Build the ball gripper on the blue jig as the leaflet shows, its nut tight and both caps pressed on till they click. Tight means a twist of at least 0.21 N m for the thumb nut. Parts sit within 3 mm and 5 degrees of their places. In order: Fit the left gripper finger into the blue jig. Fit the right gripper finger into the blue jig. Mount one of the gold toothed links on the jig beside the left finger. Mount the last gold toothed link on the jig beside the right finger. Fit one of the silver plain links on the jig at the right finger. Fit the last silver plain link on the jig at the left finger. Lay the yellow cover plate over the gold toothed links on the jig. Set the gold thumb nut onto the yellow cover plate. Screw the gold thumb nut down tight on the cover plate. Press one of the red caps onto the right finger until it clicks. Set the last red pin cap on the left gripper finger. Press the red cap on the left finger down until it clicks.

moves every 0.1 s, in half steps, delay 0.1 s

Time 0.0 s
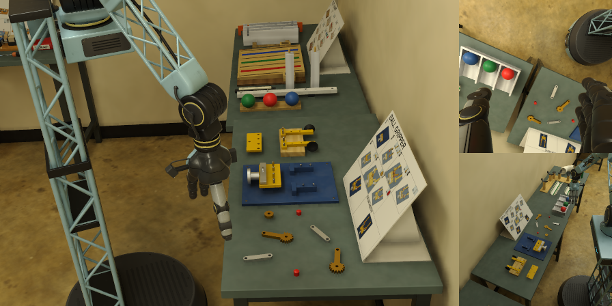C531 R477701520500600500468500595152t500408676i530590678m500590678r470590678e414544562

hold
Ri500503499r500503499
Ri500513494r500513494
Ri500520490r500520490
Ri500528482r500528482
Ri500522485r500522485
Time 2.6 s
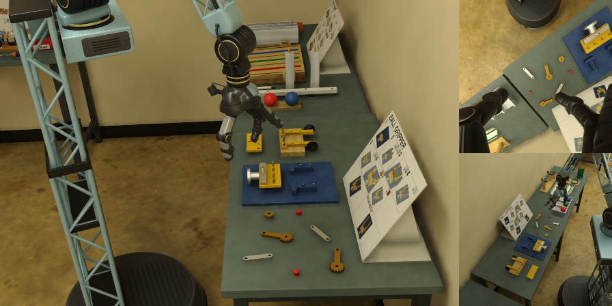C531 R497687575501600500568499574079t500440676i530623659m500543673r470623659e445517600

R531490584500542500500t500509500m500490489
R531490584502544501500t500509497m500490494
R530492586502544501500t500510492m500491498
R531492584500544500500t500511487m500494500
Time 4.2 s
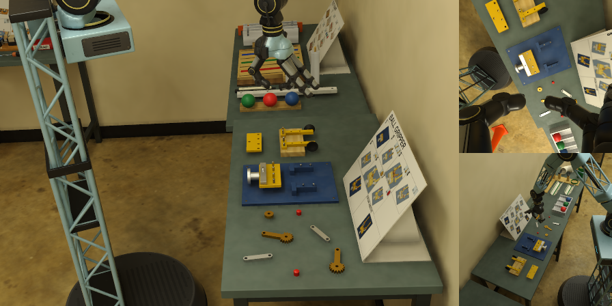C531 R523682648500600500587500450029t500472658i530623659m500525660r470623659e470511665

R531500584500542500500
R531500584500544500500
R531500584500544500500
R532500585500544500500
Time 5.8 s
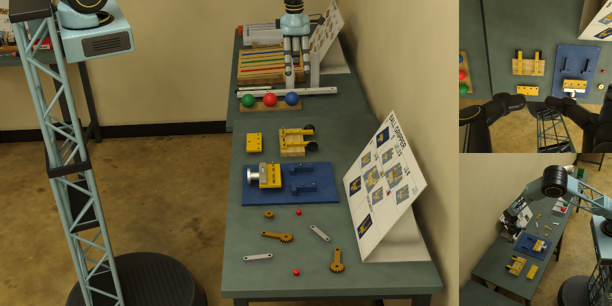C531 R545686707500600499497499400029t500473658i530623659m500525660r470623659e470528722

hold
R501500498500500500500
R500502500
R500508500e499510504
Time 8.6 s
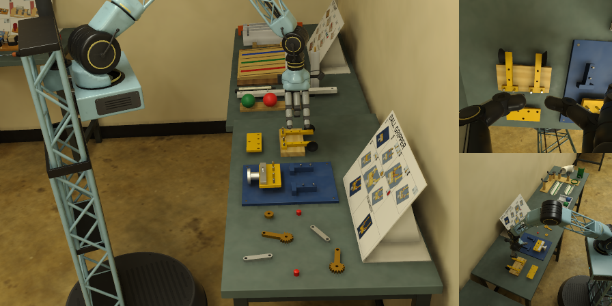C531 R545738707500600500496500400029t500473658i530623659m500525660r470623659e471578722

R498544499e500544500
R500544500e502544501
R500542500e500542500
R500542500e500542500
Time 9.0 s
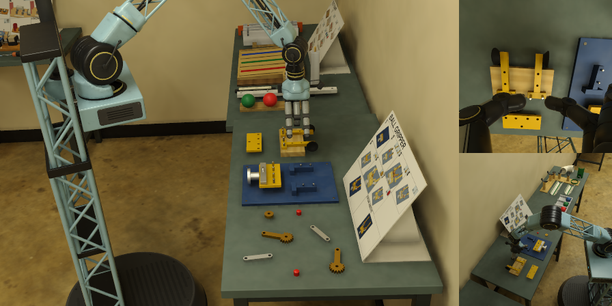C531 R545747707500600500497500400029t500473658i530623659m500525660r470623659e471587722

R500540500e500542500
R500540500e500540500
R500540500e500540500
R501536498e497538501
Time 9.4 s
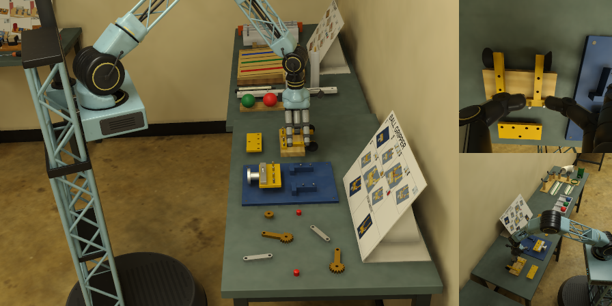C531 R545756707500600500497500400029t500473658i530623659m500525660r470623659e471596722

R501528498e494532500
R500518500e494522500
R500510500
hold
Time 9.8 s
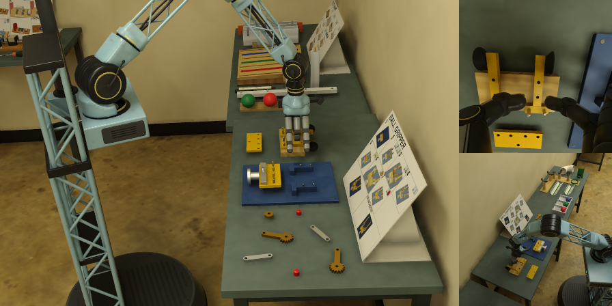C531 R545761707500600500496500400029t500473658i530623659m500525660r470623659e470603722

hold
hold
hold
R499514496494500500500
R501530492487500500500
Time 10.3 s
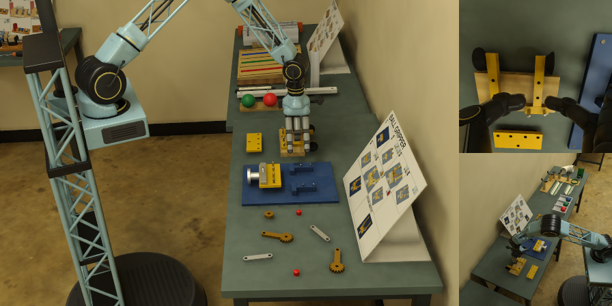C531 R545761707500600500497500400029t500473658i530623659m500525660r470623659e471604722

R500540494487500500500
R501540496
R499534496
R501524496
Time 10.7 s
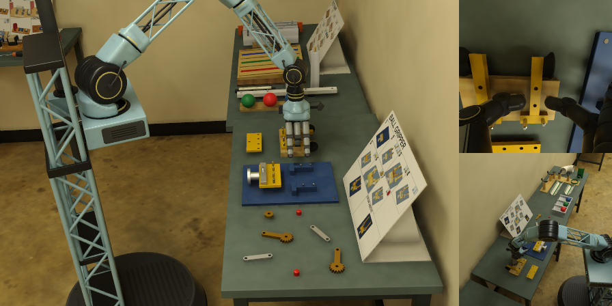C531 R545769705500600493497493400029t500473658i530623659m500525660r470623659e472610727

R500514500
hold
hold
Rt500498502
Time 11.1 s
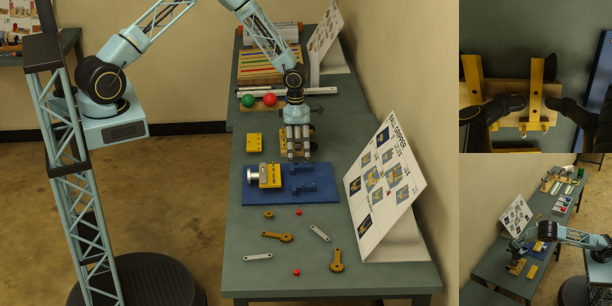C531 R545771705500600493496493400027t500474656i530623659m500525660r470623659e474612727

R499506497497500501500t500499502m500498500
Rt500503502m500495500
hold
Rm500495500
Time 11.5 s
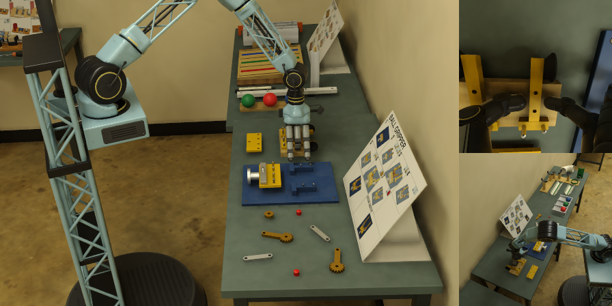C531 R545771705500600493496493400024t500474657i530623659m500522660r470623659e473612727

Rt500503501m500495500
Rm500495500
Rt500503501m500495500
Rt500503501m500501500
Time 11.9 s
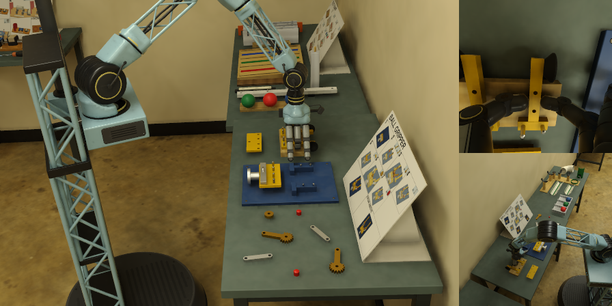C531 R545771705500600493496493400016t500477657i530623659m500517660r470623659e473612727

Rt500499501m500499499
Rt500503499i500499500m500491495r500499500
Rt500508496i500496503m500481490r500496503
Rt500512494i500493506m500477486r500493506
Ri500494505m500480488r500494505
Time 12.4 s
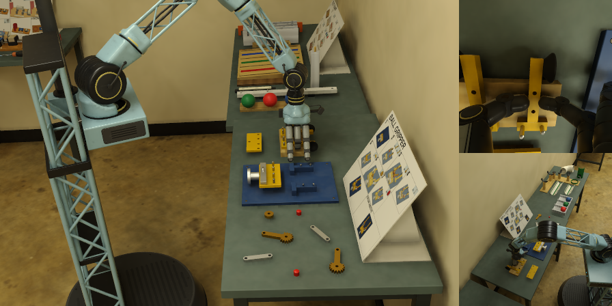C531 R545771705500600493496493400012t500479656i530617664m500514659r470617664e474612727

R498492499t500514495i500495504m500479488r500495504
R499480497t500513495i500495503r500495503
R501468498t500513494i500496503r500496503
R501462492i500497502m500478487r500497502
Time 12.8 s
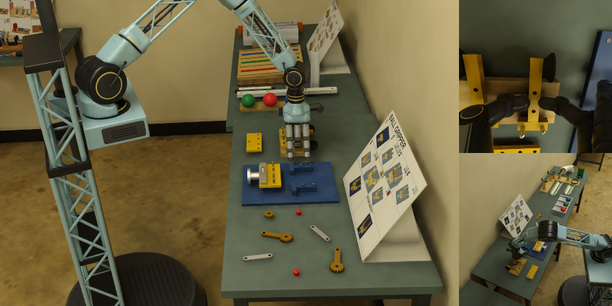C531 R545769705500600493496493400011t500479657i530610669m500514659r470610669e473611727

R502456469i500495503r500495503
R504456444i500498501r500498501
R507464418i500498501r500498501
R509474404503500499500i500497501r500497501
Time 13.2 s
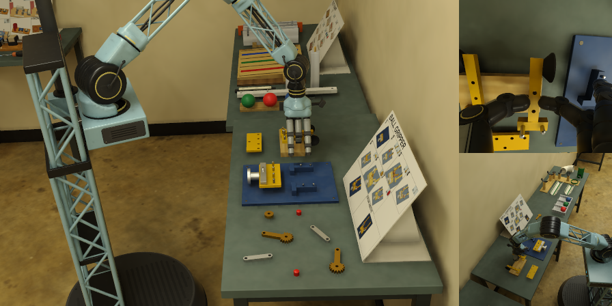C531 R545760697500600492497492400011t500479657i530606671m500514659r470606671e470605724

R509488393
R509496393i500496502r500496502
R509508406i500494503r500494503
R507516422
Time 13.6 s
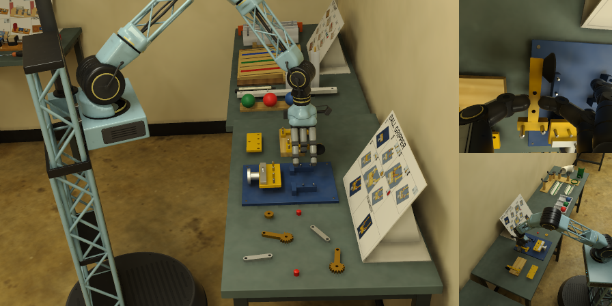C531 R548758674500600494496494400009t500480656i530602673m500513659r470602673e475602710

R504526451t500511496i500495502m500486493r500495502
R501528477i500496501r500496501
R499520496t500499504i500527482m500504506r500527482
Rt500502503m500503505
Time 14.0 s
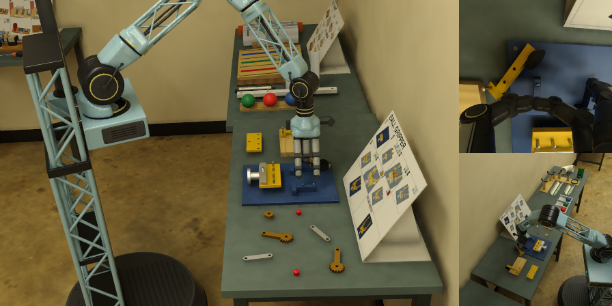C531 R548763665500600494496494400000t500486655i530596675m500503656r470596675e480605702

Rt500504502
Rt500503500m500504501
R500500500t500498499m500507500
Rt500494500m500510500
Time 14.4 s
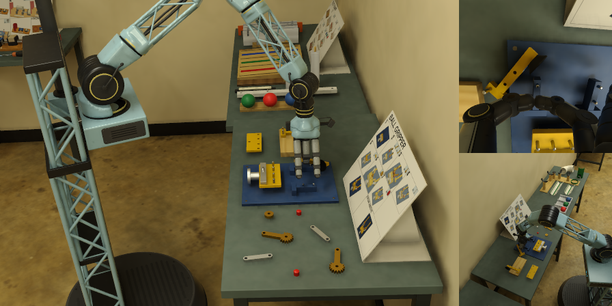C531 R548763665500600493496493400000t500487659i530624658m500508660r470624658e481605703

Rt500491499m500512500
Rt500489500m500512500
Rt500490500m500509500
hold
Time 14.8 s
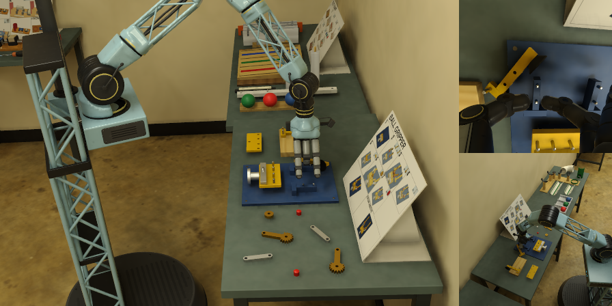C531 R548763665500600493496493400020t500478658i530624657m500521660r470624657e481605702

Rt500497500
hold
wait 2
R500492500
R500480500
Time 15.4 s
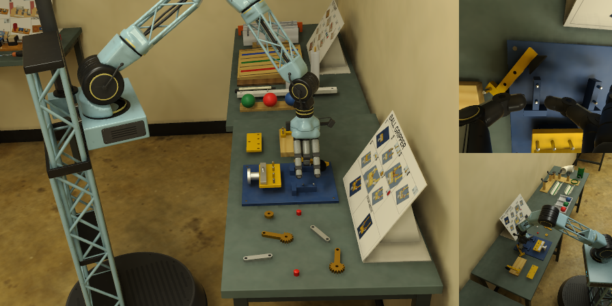C531 R548763665500600493496493400028t500473658i530624657m500525660r470624657e481605702

R500470500
R498464499
R498466499
R500470500
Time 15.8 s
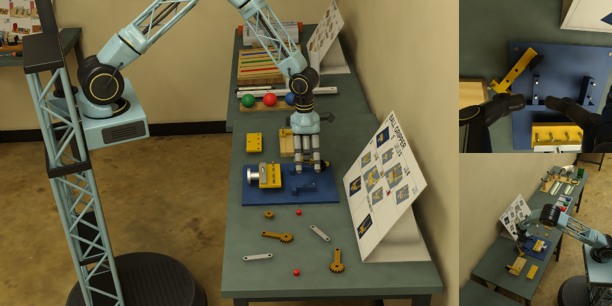C531 R548758665500600493496494400028t500473658i530624657m500525660r470624657e478602703

R500482500
hold
hold
R500500500500502500500
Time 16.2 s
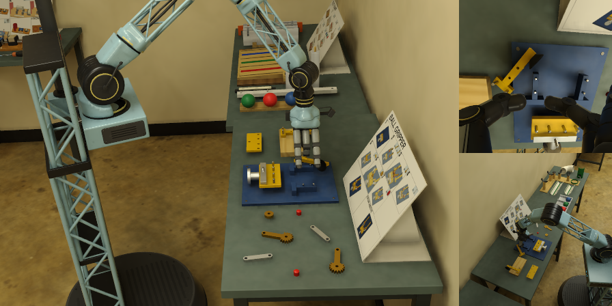C531 R548754665500600493496493400028t500473658i530624657m500525660r470624657e476599703

R503496505498510499500
R506494513494520500500
R511504523490532499500
R515520530487540496500
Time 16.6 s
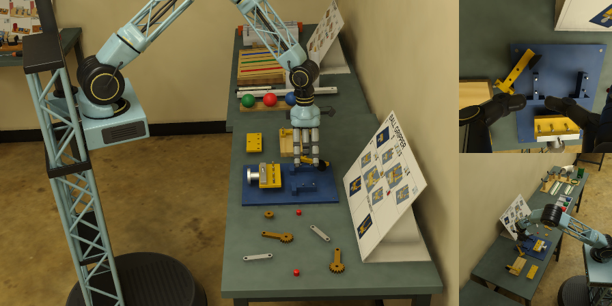C531 R549753666500600492489492401028t500473658i530624657m500525660r470624657e475600707

R519528532485546495500
R517532531485548493500
R516532529485546493500
R513530523488542492500
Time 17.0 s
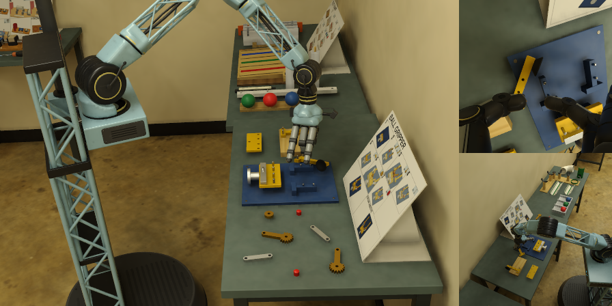C531 R552758673499598482457483411028t500473658i530624657m500525660r470624657e476612723

R511524516490532492500
R505516510493520496500
R503508505497510497500
hold
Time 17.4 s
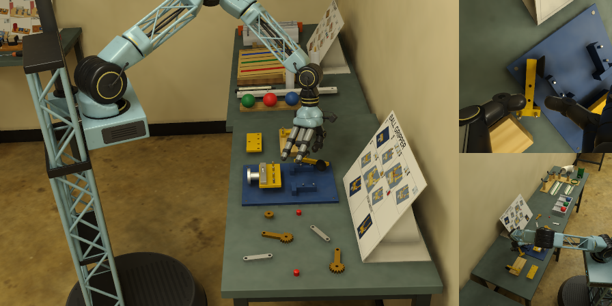C531 R555763676498597475435480426028t500473658i530624657m500525660r470624657e475622734

hold
hold
R501514498
R501530498498498499500
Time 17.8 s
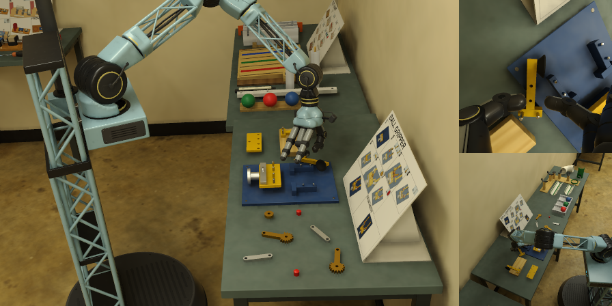C531 R555763676499597475434480427028t500473658i530624657m500525660r470624657e475623735

R503538499
R502534501
R500528500
R500520500
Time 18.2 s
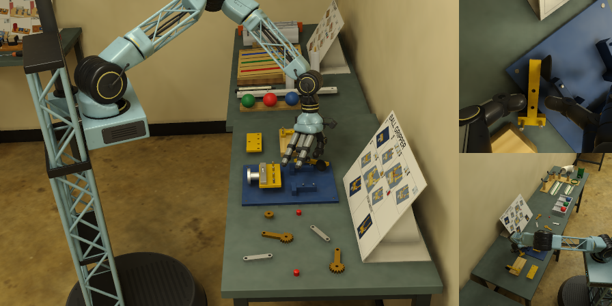C531 R555770676499596474435480427028t500473658i530624657m500525660r470624657e477628735

R500510500
hold
hold
hold
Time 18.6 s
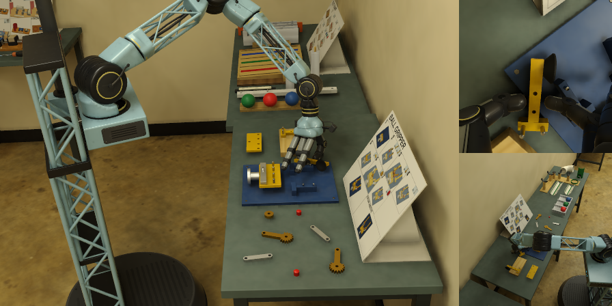C531 R555773676499597474435480427028t500473658i530624657m500525660r470624657e478629735

Rt500503500m500498500
Rt500506500m500495500
hold
Rm500495500
Rt500498500m500495500
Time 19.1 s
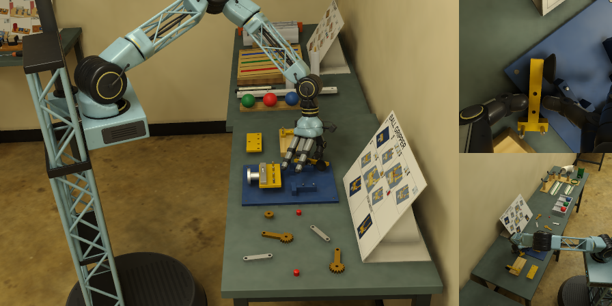C531 R555773676499597474435480427019t500478658i530624657m500521660r470624657e478629735

Rm500495500
Rt500497500m500495500
Rt500499500m500499500
Rt500506498i500499501m500493496r500499501
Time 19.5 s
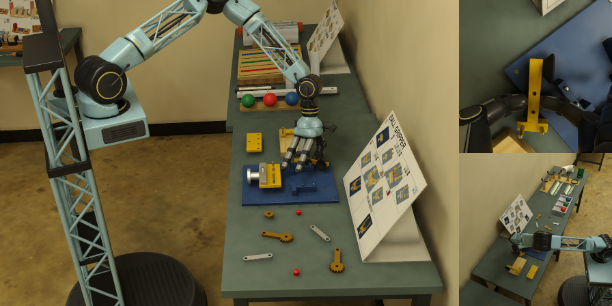C531 R555773676499597474435480427016t500476658i530624657m500516660r470624657e478629735

Rt500512495i500495504m500485491r500495504
Rt500515492i500491507m500479486r500491507
Rt500513493i500492507m500480488r500492507
R500496500t500514493i500492506m500478487r500492506
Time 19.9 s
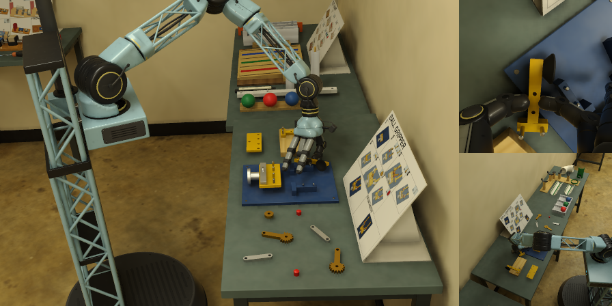C531 R555773676499597474435480427011t500479656i530618663m500514659r470618663e478629735

R500484500t500513494i500492506r500492506
R500472500i500492505r500492505
R498468499502494501500i500492505r500492505
R497470495505484504500i500492505r500492505
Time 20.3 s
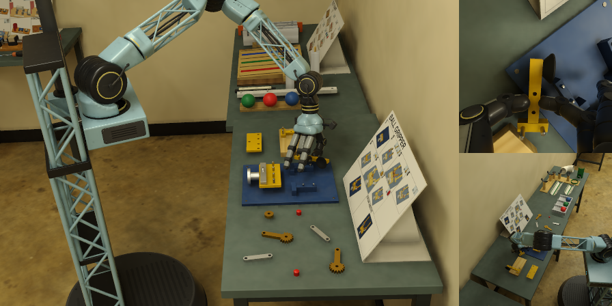C531 R555769676500597474435480427011t500479657i530609669m500514659r470609669e477627735

R492470485510470508500i500492504r500492504
R487468475514456509500
R483470469518448508500
R478474465523446508500i500495502r500495502
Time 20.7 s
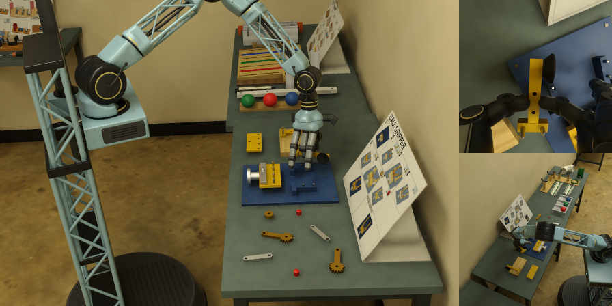C531 R553763673500598482457484411011t500479657i530600674m500514659r470600674e477617725

R479484463523448506500
R481494464521454505500
R487510477516468503500
R495520490510484501500
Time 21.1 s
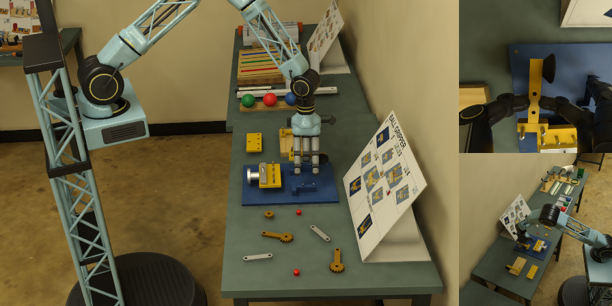C531 R549761666500600497493497400011t500479657i530596676m500514659r470596676e480604702

R498516499
hold
R498498499500500500500
hold
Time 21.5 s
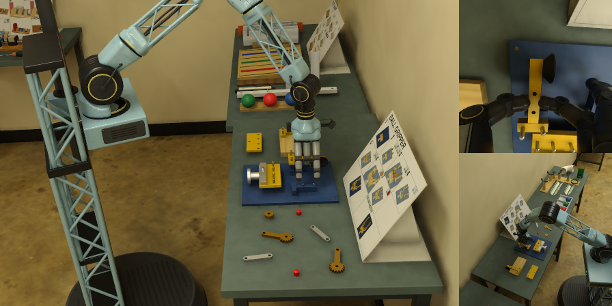C531 R548764665499600500497500400011t500479657i530596676m500514659r470596676e482604696

R500500500
R499506496497502497500
R501510492493502496500
R501510492
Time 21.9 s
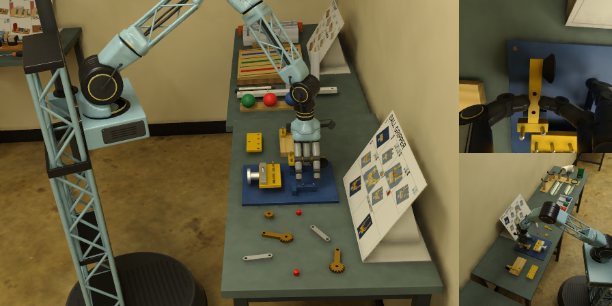C531 R548764664501600498496498400011t500479657i530596676m500514659r470596676e482604696

R499510496496500499500
R499510496
R500510500
R500512500
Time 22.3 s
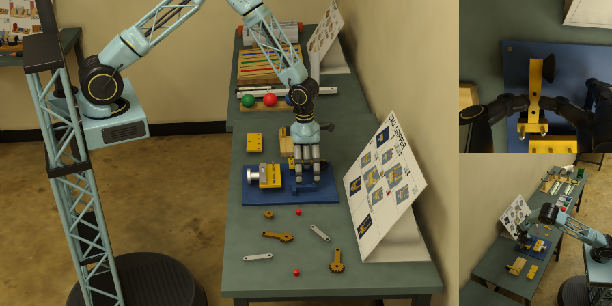C531 R548767664501600496496496400011t500479657i530596676m500514659r470596676e482606697

R498516499
hold
hold
hold
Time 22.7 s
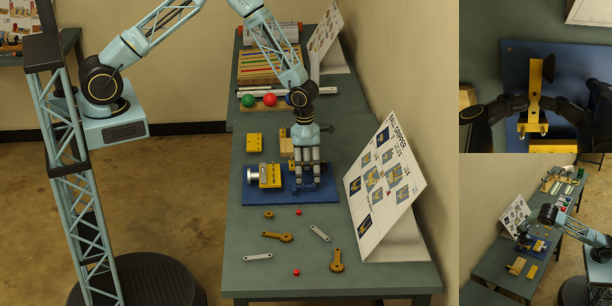C531 R548769664502600496496496400011t500479657i530596676m500514659r470596676e483607697

Rt500510496m500483490
Rt500503499m500494497
R498500499t500499500m500499500
R500494500m500501500
R500478500t500499500
R498458506t500501499m500499499
R497452533t500499499m500500499
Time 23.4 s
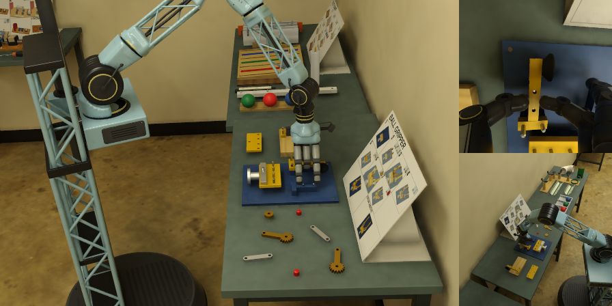C531 R549766664502600496496496400015t500478657i530596676m500516660r470596676e483606698

R497460566502500501500t500495500i500514493m500507500r500514493
R496474600t500493501i500520489m500509500r500520489
R494484616t500495502i500520488m500508501r500520488
R494492623502500501500t500498501i500514490r500514490
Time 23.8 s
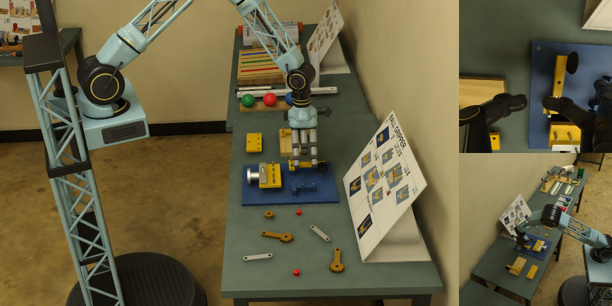C531 R547758680502600497496497400025t500474657i530610668m500522659r470610668e476600705

R494496623504498501500i500510491r500510491
R495502621i500507494r500507494e475514568
R495508621503500503500i500505496r500505496
R494514616
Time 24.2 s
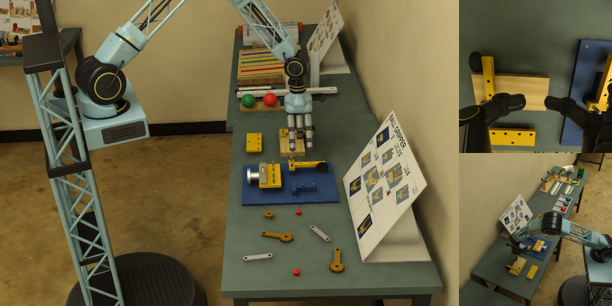C531 R546758706501600498497498400028t500472657i530623659m500524660r470623659e470601720

R495516602i500501499r500501499
R497514577
R497514552
R498508525i500503497r500503497
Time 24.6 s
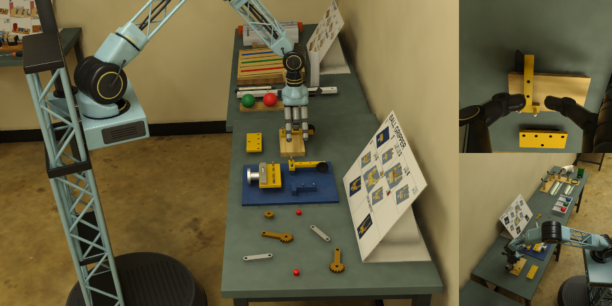C531 R545761726500600499497499400028t500472657i530622659m500524660r470622659e466606731

R498502506
hold
R500500500502500501500
Rr500504496
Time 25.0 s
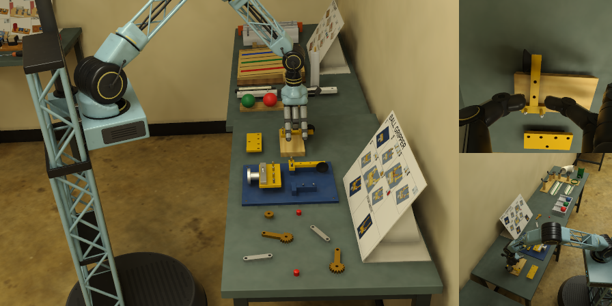C531 R545762728500600499497499400028t500473658i530622659m500524660r470622659e466607733

R501502498
R503516499
R504532499
R504540499
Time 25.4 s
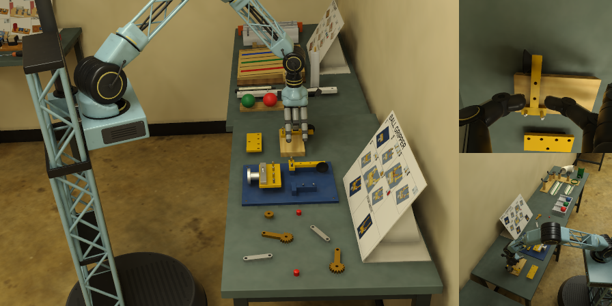C531 R545764728500600500497500400028t500473658i530622659m500524660r470622659e467608732

R503536499
R500528500
R500520500
R500510500
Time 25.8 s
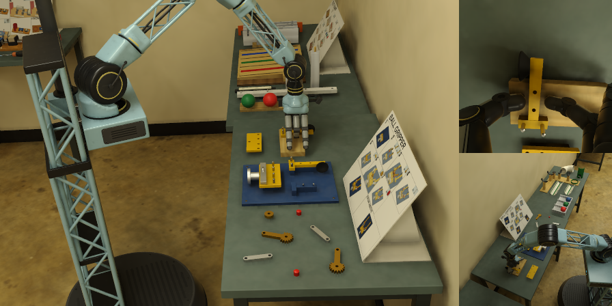C531 R546771728499600500497500400028t500473658i530622659m500524660r470622659e470613733

R500504500
Rm500501501
Rt500500501r500503498
Rt500502501i500503497m500499501r500503497
Rt500505501m500496501
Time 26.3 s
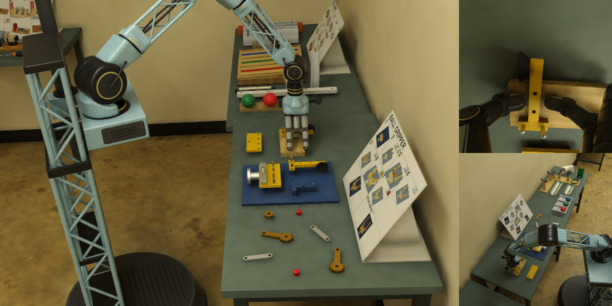C531 R546771728500600500497500400028t500473657i530622659m500524659r470623659e471614733

hold
Rt500504500i500503497m500496500
Rt500503500m500495500
Rt500503500
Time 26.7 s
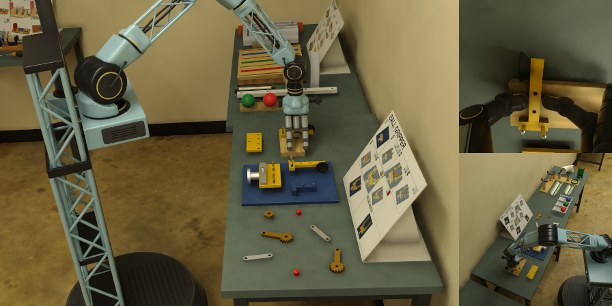C531 R546771728500600500497500400020t500477658i530621660m500520660r470625657e471614733

Rm500496500
Rt500503500m500496500
Rt500501499i500503497m500496499r500499501
Rt500506496i500499500m500488494r500494505
Rt500511494i500496503m500481489r500493506
Rt500513493i500493506m500480488r500492506
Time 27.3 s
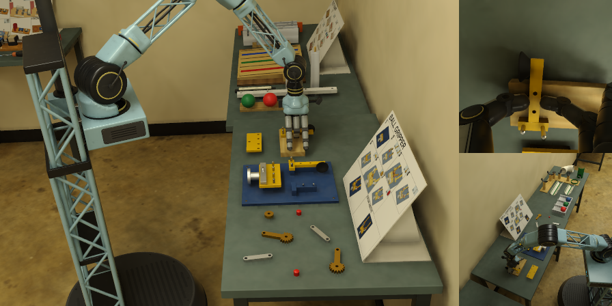C531 R546772728500600500497500400014t500479657i530621660m500516659r470624658e471614733

R499500502t500514493i500492507m500479488r500492506
R499490502i500491506r500492506
R497476501t500513494i500492506r500492506
R499462497i500494504r500492505
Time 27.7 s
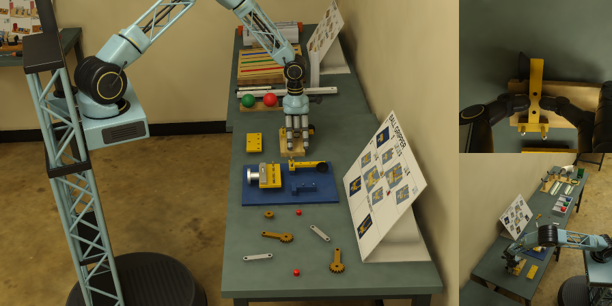C531 R546771727500600498497498400011t500480656i530614666m500515659r470616664e470614734

R499454491r500492505
R501448466r500492505
R502442437i500498501r500492505
R501450410i500496502r500492505
